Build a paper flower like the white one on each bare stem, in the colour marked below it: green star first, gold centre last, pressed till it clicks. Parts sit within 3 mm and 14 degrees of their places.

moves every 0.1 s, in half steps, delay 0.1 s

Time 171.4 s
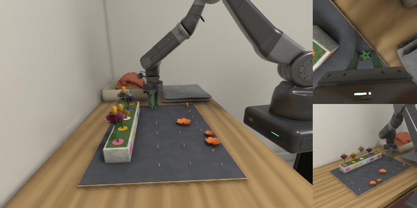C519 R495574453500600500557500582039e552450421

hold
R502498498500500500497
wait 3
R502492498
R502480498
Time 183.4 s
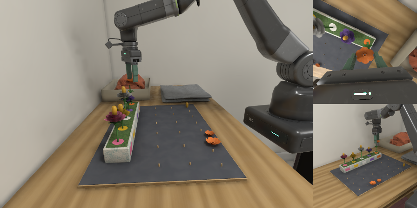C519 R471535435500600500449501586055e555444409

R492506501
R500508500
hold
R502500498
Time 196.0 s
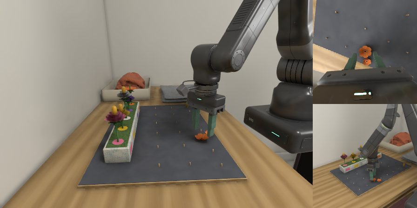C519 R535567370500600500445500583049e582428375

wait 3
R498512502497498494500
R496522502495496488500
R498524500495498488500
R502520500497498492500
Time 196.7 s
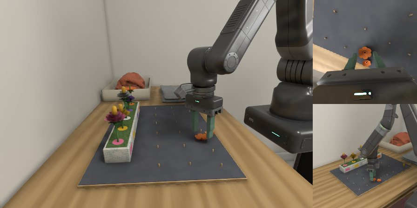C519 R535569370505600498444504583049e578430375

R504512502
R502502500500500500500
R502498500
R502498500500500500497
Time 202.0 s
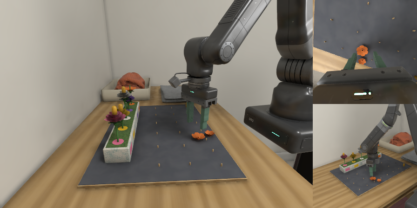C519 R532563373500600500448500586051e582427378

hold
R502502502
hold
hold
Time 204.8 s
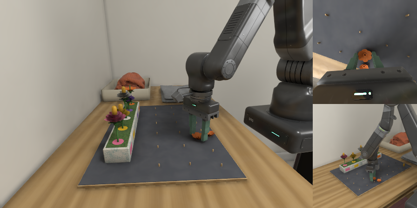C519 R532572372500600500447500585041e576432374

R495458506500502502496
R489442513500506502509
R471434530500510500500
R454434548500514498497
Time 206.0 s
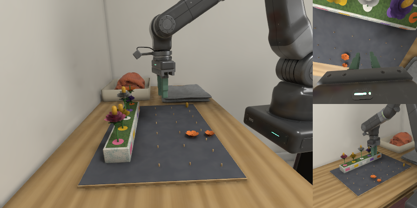C519 R503543401501600500471501596030e576428394

hold
R502500498500500500497
hold
R502498498500500500497
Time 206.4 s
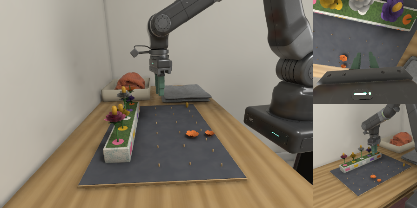C519 R502543402500600500472500596024e575428394

hold
R502498500500500500497
hold
R502500500500500500497
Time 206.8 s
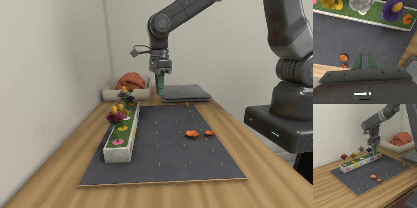C519 R502543402500600500472500596018e575428394

hold
R502498500500500500497
hold
R502498500500500500497
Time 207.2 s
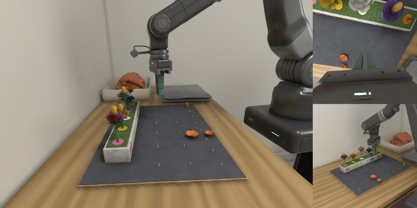C519 R502543402501600500472500596012e575428394

hold
R502500500500500500497
hold
R502494500500500502521
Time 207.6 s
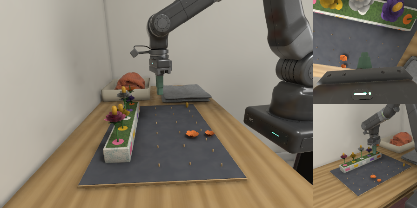C519 R502543402501600500472500596000e575428394

R502484500
R506480495500502500540
R517490483500504500540
R533506469500506500540
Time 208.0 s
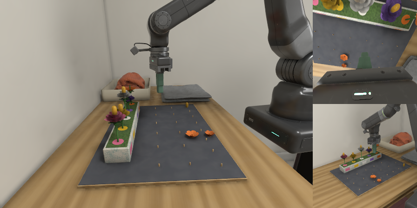C519 R502540402500600500472500596000e577427394

R548522454500512500530
R559534445500516500500
R563544439500516500500
R563550439500518500500
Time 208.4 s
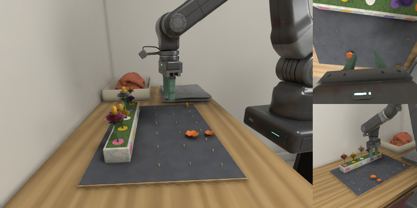C519 R512545393500600500480500598052e581425390

R561556443500518500500
R557562449500516500500
R546562460498516500500
R530556473498512500500
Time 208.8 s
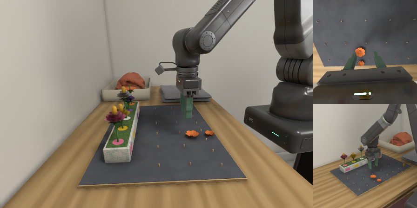C519 R524557380500600501493499600052e582426383

R515538487500506500500
R504520496
R502506502
hold
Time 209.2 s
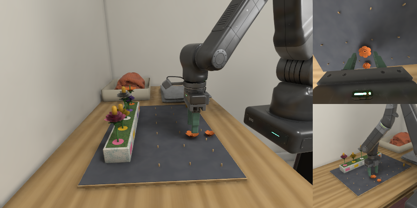C519 R528566376500600501499499600052e578429378

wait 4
R502500500
hold
hold
hold
R500512500
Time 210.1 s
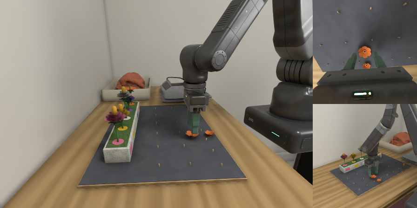C519 R528567376500600500499500600052e577430378

R500524500498498500500
R502524500
R502518500
R502510500
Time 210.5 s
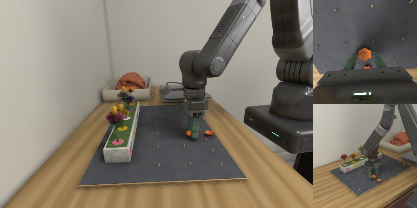C519 R528571376500600500498500600052e574432377

hold
hold
R502500502500500500497
hold
hold
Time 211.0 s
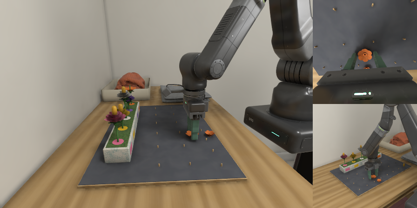C519 R528572376500600500498500600052e573433377

R502498500500500502497
hold
R502498500500500500497
hold
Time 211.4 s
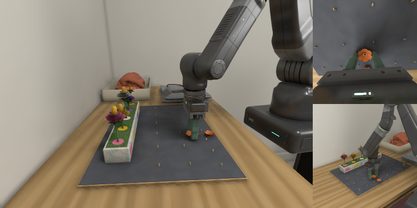C519 R528572376500600500498500600042e573433377

R502498500500500500497
hold
hold
hold
hold
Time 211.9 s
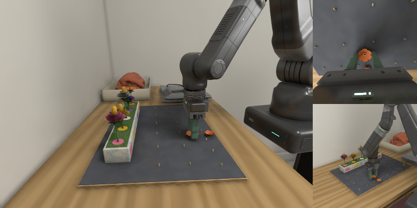C519 R528572376500600500498500600040e573433377

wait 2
R500496502
R500490502
R502480500
R502472500
R497464506
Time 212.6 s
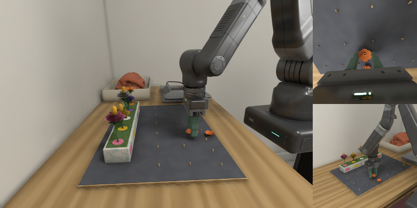C519 R528569376500600500498500600040e575431378

R489458513
R482454521
R473454528
R467458535
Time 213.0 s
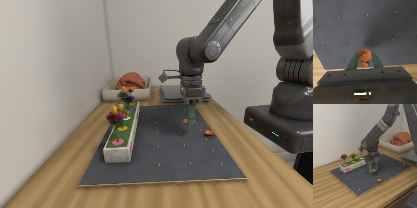C519 R525560379500600500498500600040e580428381

R461462539
R460466541
R460468541
R458472543
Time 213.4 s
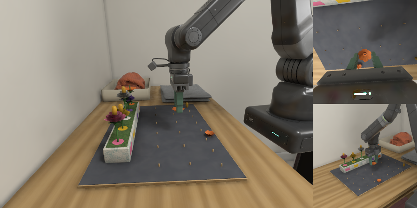C519 R516552388500600499498501600040e580426387

R458474543
R458474543
R458476545
R458478545
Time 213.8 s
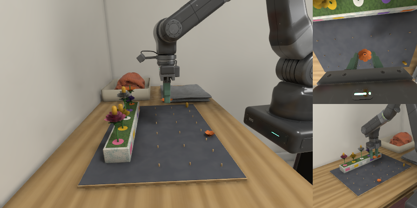C519 R507546397500600499498501600040e577427391

R458478545
R456478544
R456480544
R456482544
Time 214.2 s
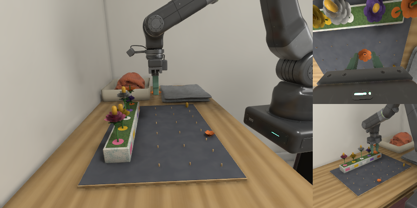C519 R497542407500600499498501600040e573430396

R458482545
R458484545
R456484544
R454486544
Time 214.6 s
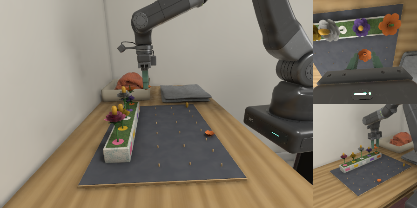C519 R487538417500600499498501600040e567434400

R454486544
R456488544
R456488544
R460490543
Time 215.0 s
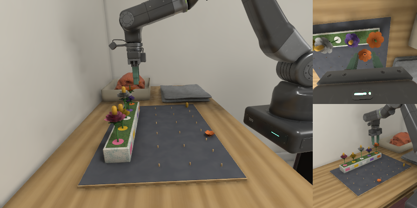C519 R476536427500600499498501600040e560440405

R465494535
R474498526
R484500517
R493502509
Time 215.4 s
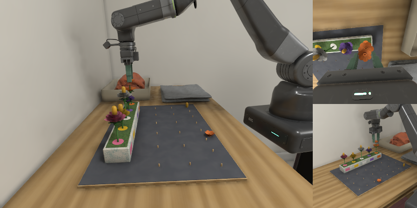C519 R469535435500600499498501600040e553446409

R498506502
R500506498
R502502498
hold
